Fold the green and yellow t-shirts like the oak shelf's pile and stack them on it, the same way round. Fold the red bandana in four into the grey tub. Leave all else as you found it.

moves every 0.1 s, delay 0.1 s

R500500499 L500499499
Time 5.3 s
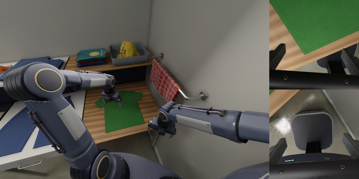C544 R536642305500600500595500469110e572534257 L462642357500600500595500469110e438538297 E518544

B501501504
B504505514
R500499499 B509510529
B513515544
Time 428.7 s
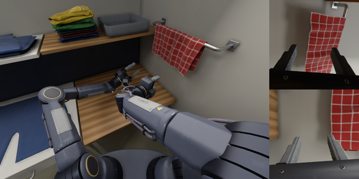C547 R530585345565523572516403516051e532530249 L505592391581456539459410483066e405587319 E500547

R508504494508506489504 L506499504501498496500
R508503495507506489500 L507499504501499496500
R508503496507506489500 L507498505501498497500
R508502497508505488500e469514510 L507498505501498497500
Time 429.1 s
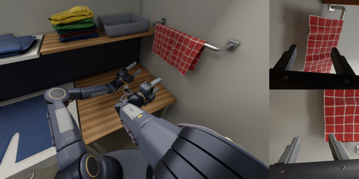C547 R533587343573504568501400504055e518534249 L508592393577451540454413481066e408592322 E500547

R508502497508506488504e469516512 L507499505501498497500
R508501497508506489500 L507499506501498496500
R508501498508505489500 L508498506501498496497
R509500499508504488500 L510497506501498496500
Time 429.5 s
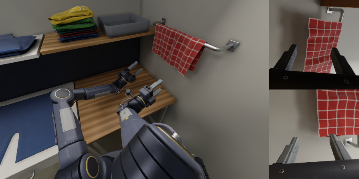C547 R536588342577483561484402494059e506541253 L510592396573446542451416478066e411595325 E500547

R510500501508503488500 L510497507501498495500
R512499502508502488500 L511497508502498495500
R514500503507502487500 L512496509502498495500
R517499504507502487500 L514495510502498495500
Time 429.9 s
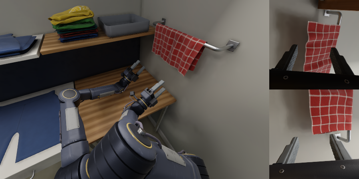C547 R540588342575463555467407483059e494550259 L514591399568441542446420476063e416600328 E500547

R518499506508501488500 L514494510501498495500
R521499507508501488500 L515493511501498495500
R521498507508502487500 L515492512501498495497
R522498508508502487500 L516493512502498494500
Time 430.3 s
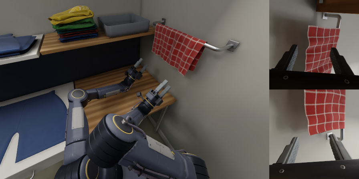C547 R547587345568444548450417475059e486562269 L520589404563435543441424472063e424605332 E500547

R520498509507501488500 L515493511502498495500
R513499505504501492500 L510496507501498497500
R505499500 L504497502
hold
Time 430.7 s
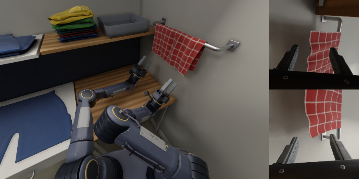C547 R555587348559430541437429469059e483573283 L525586408557430543437429469060e433608335 E500547

hold
hold
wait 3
R501499500
hold
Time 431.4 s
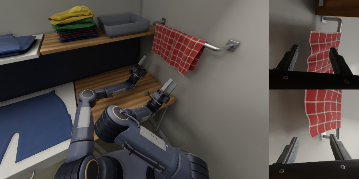C547 R555587348558430541436429469059e483573283 L525586409557430543437429469060e433608335 E500547

hold
hold
R508490505501500501500 L508490505500500500497
R517480510501500501496 L516480511500500500496
R522476512 L521474513
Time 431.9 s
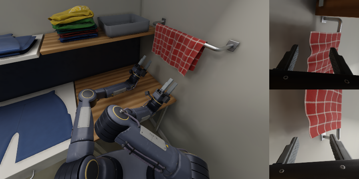C547 R556585349558430541437429469059e484573284 L526585410557430544437429469060e435608335 E500547

R520477512500500500494 L519477512
R517479511 L516479510
R515482509 L514482509500500500496
R511488505 L510487506
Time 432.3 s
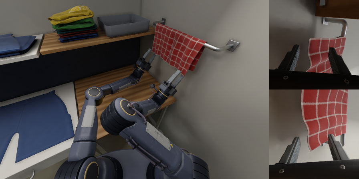C547 R564576355559430540437429469053e489567287 L534576415557430543437429469056e445604336 E500547

R507492503 L507492504
R503496501 L503496502
R501498500
hold
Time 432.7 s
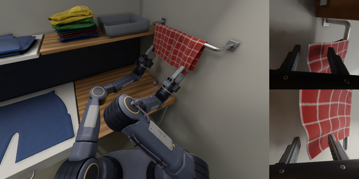C547 R567572357559430540437429469053e491565288 L537572417557430543437429469052e450603336 E500547

R500499499500500500491 L500499498500500500492
hold
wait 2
L500499499
hold
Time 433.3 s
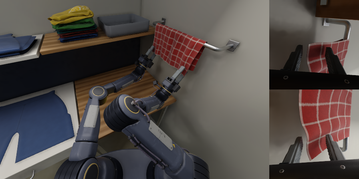C547 R567572357559430540437429469044e491565288 L537572417557430543437429469044e449603336 E500547

R500500499500500500492 L500499499500500500493
hold
R500499499501500500493 L500499499500500500492
hold
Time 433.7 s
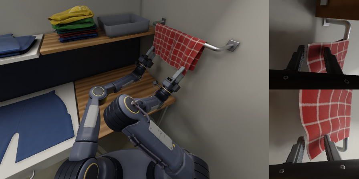C547 R567572357559430540437429469036e491565288 L537572417557430543437429469037e449603336 E500547

R500499499500500500500
hold
R500499498500500500493 L500499498500500500493
hold
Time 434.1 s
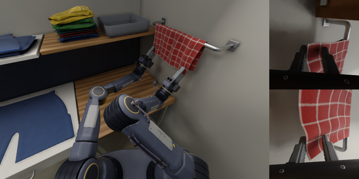C547 R567572357559430540437429468023e491565288 L537572417557430543437429469023e449603336 E500547

hold
R501500499
hold
hold
hold
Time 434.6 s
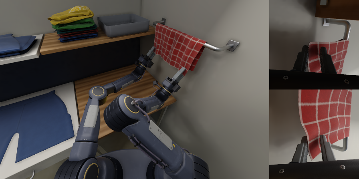C547 R567572357559430540437429468022e491565288 L537572417557430543437429469022e449603336 E500547

R500499499
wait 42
R500499499500500500492 L500499499500500500492
hold
hold
hold
hold
hold
